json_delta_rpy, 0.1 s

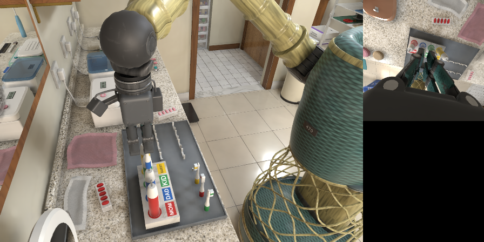R 782 70 1048, 1 -1 -100, -10 -100 1, 10. Camera 826 460 1428, -25 -73 -63, -95 32 1

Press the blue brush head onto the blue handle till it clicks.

{"arm": {"position": {"x": -0.1, "y": 0.1, "z": -2.3}, "grip": 0.00}}
